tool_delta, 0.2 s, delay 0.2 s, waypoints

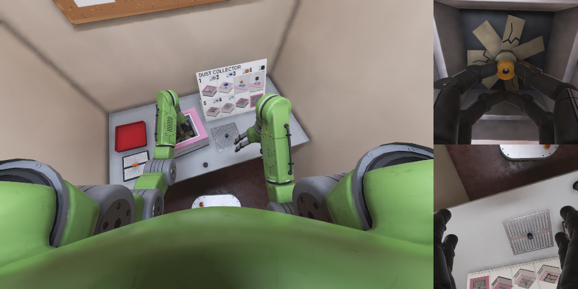R 160 587 262, 0 100 0, -100 0 -5, 126, tips 18 -74 147, 18 74 147, -18 74 147, -18 -74 147. L -212 740 432, 0 100 0, -91 0 -41, 18, tips 18 17 147, 18 -17 146, -18 -6 142, -18 6 142. Base. Camera 1619, 0 91 41, 100 0 0

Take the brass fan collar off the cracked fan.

R500500500500500500500 L499503438500500500486t500487494i500519492m500506497r500493497 B500500500
